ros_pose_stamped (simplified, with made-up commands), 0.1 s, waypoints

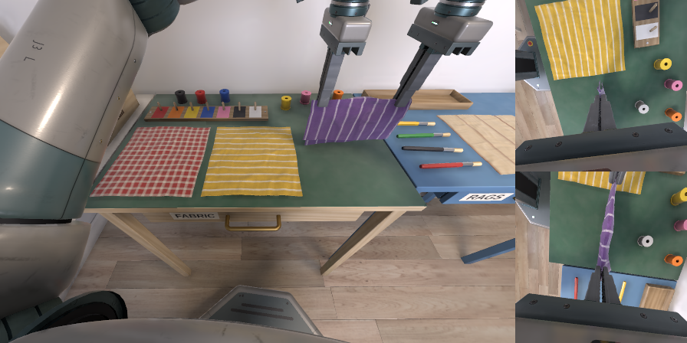R 606 -289 955, 0 0 -100, 99 13 0, 5. L 581 -98 955, 0 0 -100, 99 13 0, 2. Base. Camera 132 8 1192, 64 8 -76, 12 -99 0
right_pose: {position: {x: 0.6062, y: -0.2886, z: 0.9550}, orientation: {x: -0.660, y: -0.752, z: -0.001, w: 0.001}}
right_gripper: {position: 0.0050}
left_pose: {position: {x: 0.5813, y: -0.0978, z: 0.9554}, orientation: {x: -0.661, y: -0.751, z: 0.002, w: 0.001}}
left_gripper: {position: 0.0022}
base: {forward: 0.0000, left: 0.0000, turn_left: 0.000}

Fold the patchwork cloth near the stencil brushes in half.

right_pose: {position: {x: 0.6028, y: -0.2901, z: 0.9512}, orientation: {x: -0.660, y: -0.752, z: 0.000, w: 0.000}}
right_gripper: {position: 0.0040}
left_pose: {position: {x: 0.5781, y: -0.0974, z: 0.9513}, orientation: {x: -0.660, y: -0.751, z: 0.001, w: 0.001}}
left_gripper: {position: 0.0000}
